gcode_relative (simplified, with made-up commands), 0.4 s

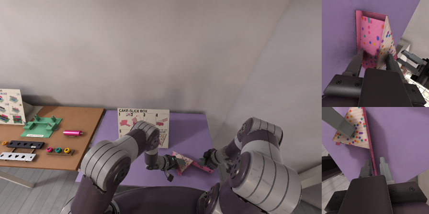R 323 -261 75, 22 37 -90, 86 -51 0, 24. L 323 -132 45, 14 -73 -67, 13 -66 74, 58. Base. Camera 19 -4 884, 69 -4 -73, -5 -100 0

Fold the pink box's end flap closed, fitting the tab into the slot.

T1 G91 G1 X12.6 Y-17.7 Z-25.9 A-2.5 B1.4 C0.1 S24.3
T2 G91 G1 X0.5 Y-0.4 Z-0.3 A0.0 B0.0 C0.0 S56.0
